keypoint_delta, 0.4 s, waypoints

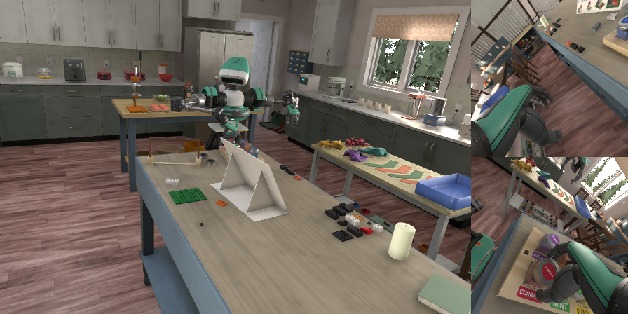R 22 675 2162, -1 100 0, 98 1 18, 69, tips 15 5 125, 23 88 126, 6 89 126, -10 40 66, -21 39 59. L 444 577 2358, 0 100 1, -42 -1 91, 61, tips 15 -9 124, 24 -84 125, 6 -85 125, -10 -40 66, -22 -39 59. Base. Camera 770, 3 34 94, 100 -8 0

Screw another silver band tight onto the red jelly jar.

R500499500533501464474500534t500502500i500498500m500496500r500499500l500500501 L500500500499500504502500496t500500500i500500500m500500500r500500500l500500500 B500500500
